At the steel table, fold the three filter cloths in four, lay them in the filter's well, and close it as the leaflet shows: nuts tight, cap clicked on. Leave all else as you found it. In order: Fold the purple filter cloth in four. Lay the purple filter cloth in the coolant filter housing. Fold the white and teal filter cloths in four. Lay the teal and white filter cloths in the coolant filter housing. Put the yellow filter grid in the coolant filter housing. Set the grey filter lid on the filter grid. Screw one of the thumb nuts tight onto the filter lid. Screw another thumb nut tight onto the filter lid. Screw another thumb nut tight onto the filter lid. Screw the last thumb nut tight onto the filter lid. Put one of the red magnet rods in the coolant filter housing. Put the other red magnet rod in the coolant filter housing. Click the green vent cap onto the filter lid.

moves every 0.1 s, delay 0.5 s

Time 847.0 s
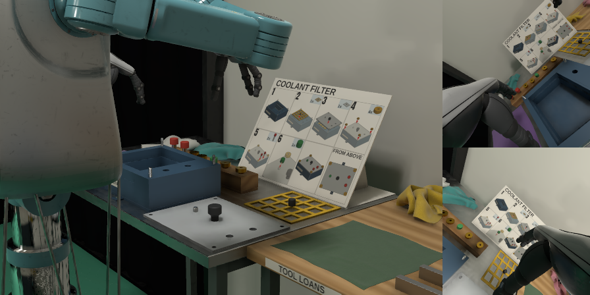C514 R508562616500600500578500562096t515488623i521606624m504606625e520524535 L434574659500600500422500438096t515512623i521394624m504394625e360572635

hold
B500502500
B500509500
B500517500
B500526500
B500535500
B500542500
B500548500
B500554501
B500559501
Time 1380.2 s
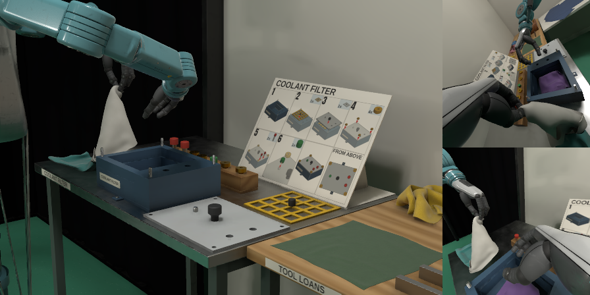C514 R456578645437571532544500590037t515521624i521572626m504573626e436521555 L426569693500600499406501533000t516456622i521443625m504446623e349526751

hold
hold
hold
hold
hold
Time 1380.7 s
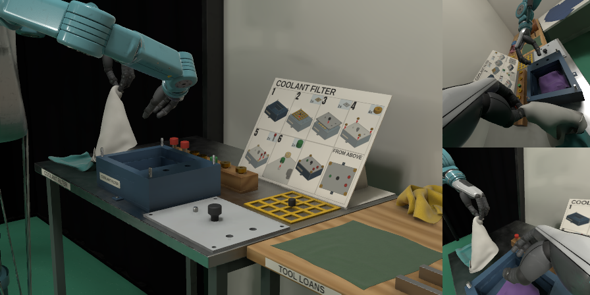C514 R456578645437571532544500590037t515521624i521572626m504573626e436521555 L426569693500600499406501533000t516456622i521443625m504446623e349526751

hold
R500501503500501501500 L499500500501507500500
R501502505501502502500 L499500500501514501500
R501503506501502503500 L499500500501516501500
R501503507501501503500 L498500500501516500500
R501503506502501502500 L498501500501517500500
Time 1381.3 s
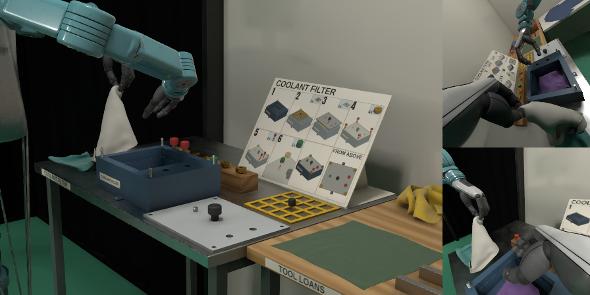C514 R456578645437571532544500590037t515521624i521572626m504573626e436521555 L426569693500600499406501533000t516456622i521443625m504446623e349526751

R501502506502502502500 L498501500501517501500
R501502506501502502500 L498500499501516501500
R501502507501501502500 L498500499501516501500
R501503507502501502500 L498500500501516500500
R501503507502502503500 L498501500501517500500
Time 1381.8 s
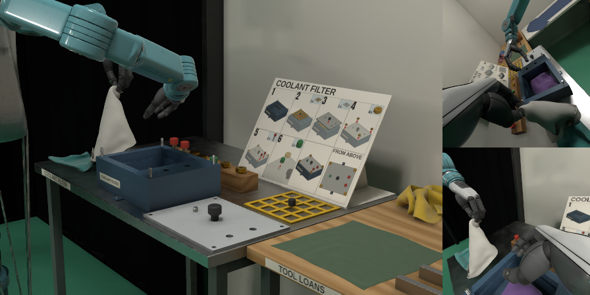C514 R456579648435567534547500588037t515521624i521572626m504573626e436523557 L425569693500600501417499556000t516456622i521443625m504447623e349525751

R501502506501502503500 L498501499501517501500
R501502506501502502500e503501504 L498501499501516501500
R501502506502501502500 L498501500501516501500
R501502506502501502500 L498500500501516501500
R501503507501502502500 L498500499501516501500
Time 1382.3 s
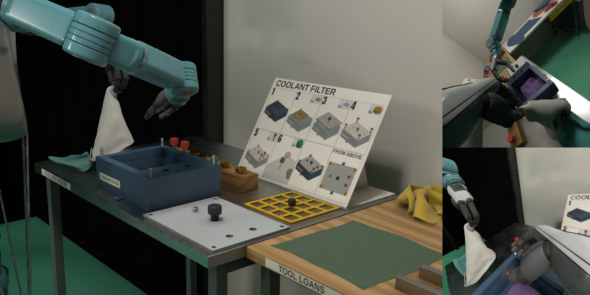C514 R457581652433564538549499587037t515521624i521572626m504573626e437525559 L424569693500600503437497578000t516456622i521443625m504447623e350524750

R501503506501502502500 L497501499501516500500
R501502506501501503500 L497501500501517500500
R501502507502501503500 L498500500501517501500i499511496
R501503507502502502500 L498500499502516501500e509494491
R501503506501502502500 L498501499502516501500
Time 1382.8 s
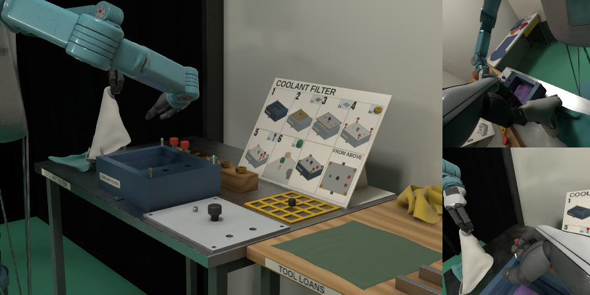C514 R457582655431560542551499586037t515521624i521572626m504573626e438527562 L423569693499600505464495593000t516455622i521443625m504447623e354525747

R501502506501502502500 L498500500501516501500
R501502506501501502500e499509504 L498500500501515501500
R501502504501501502500 L499500500501509500500
R500501501
L500500500500501500500
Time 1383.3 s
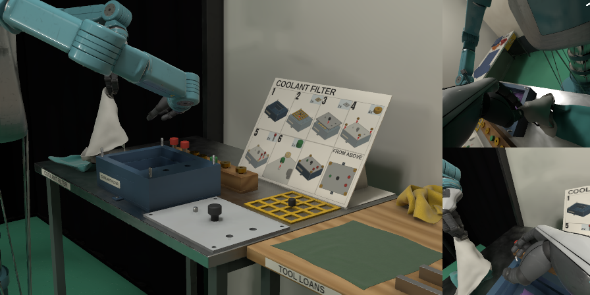C514 R458583659430555545554500584037t515521624i521572626m504573626e439530564 L421570693500600507494493600000t516455622i521443625m504447623e358524742

hold
hold
hold
hold
hold
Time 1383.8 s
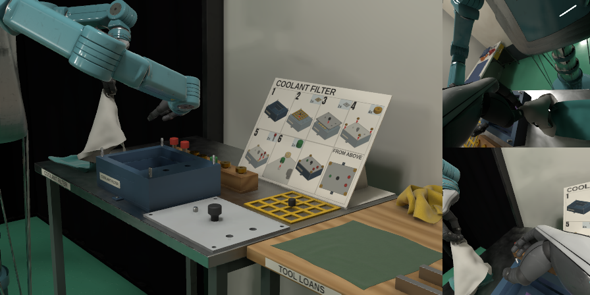C514 R458584661429552547556500583037t515521624i521572626m504573626e439533566 L421570693501600508511492599000t516455622i521443625m504447623e362523738

hold
hold
hold
hold
hold
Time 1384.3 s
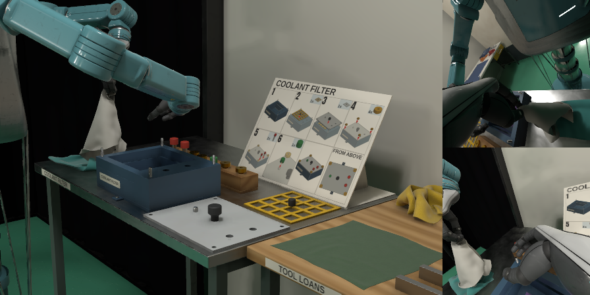C514 R458584661429553547556500583037t515521624i521572626m504573626e438533566 L421570692501600508512492599000t516455622i521443625m504447623e362523738

hold
hold
hold
hold
hold
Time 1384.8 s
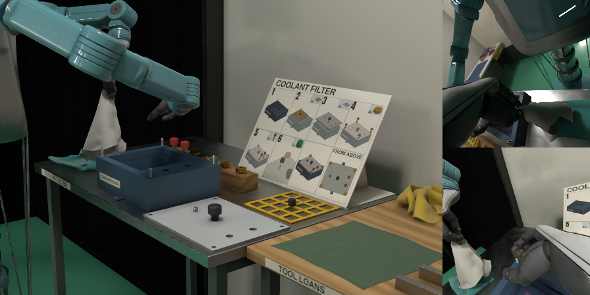C514 R458583661429553547556500583037t515521624i521572626m504573626e438533566 L421570692501600508512492599000t516455622i521443625m504447623e362523738

hold
hold
hold
hold
hold
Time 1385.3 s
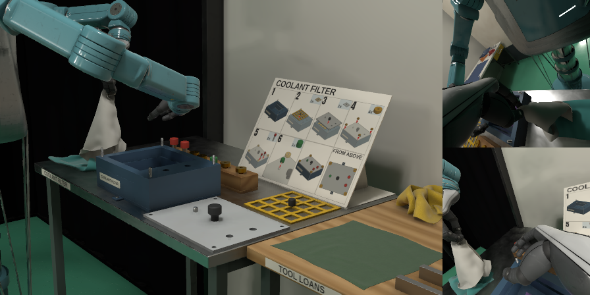C514 R458583661429553547556500583037t515521624i521572626m504573626e438533566 L421570692501600508512492599000t516455622i521443625m504447623e362523738

hold
hold
hold
R497500508499494497500
R495501517498488494500i500501500
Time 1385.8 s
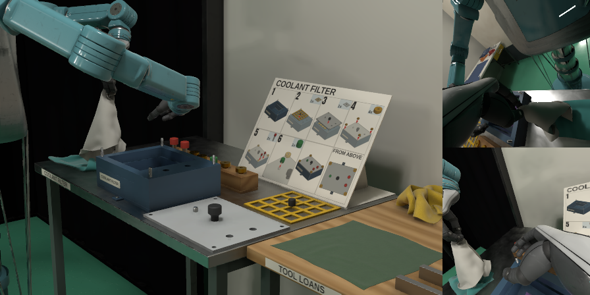C514 R458583661429553547556500583037t515521624i521572626m504573626e438533566 L421570693501600508512492599000t516455622i521443625m504447623e362523738

R494501521498486493500
R494500520499486493500
R493501519499486493500
R493501519498486493500m500501500
R493501520498486493500
R493501520498487493500t500499501i500501500
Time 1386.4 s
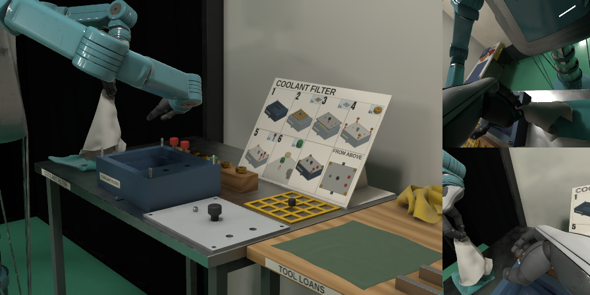C514 R457584664428556540548499588037t515521624i521572626m504573626e440534570 L421570692501600508512492599000t516455622i521443625m504447623e362523738

R493501520498487494500
R492500520499486494500t500499500
R492500520499486493500e505495532
R493501520498486493500
R493501519498486493500
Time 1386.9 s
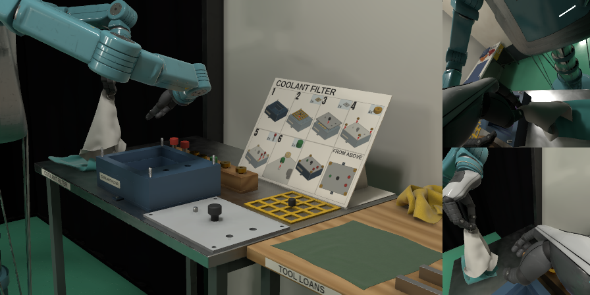C514 R453585673428566520523497597037t515521624i521573626m504574626e445537584 L421570692501600508512492599000t516455622i521443625m504447623e362523738

R492502519499486493500
R491505519500487493500
R489511518501487494500t500499500i500501500m500501500
R489513517502487494500
R489513516503487494500
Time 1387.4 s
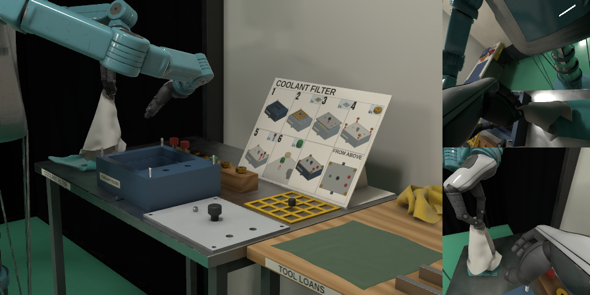C514 R449585683434575500498498600039t515520624i521574626m504574626e447535601 L421570693501600508512492599000t516455622i521443625m504447623e362523738

R489513516503487494500
R488514516502487494500
R488514517502487494500
R489514517502487494500
R489513517502487494500
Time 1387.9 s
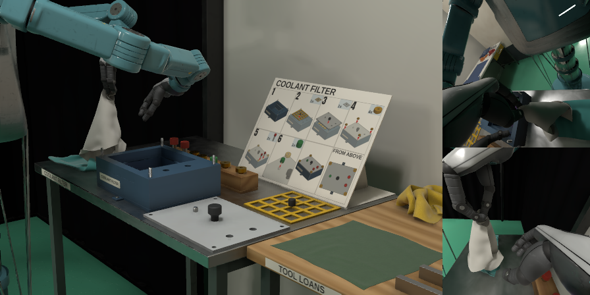C514 R444590692445582485473499596040t515519624i521575626m504574626e445536618 L421570692501600508512492599000t516455622i521443625m504447623e362523738

R490512516502488494500
R493508510502493496500
hold
hold
hold
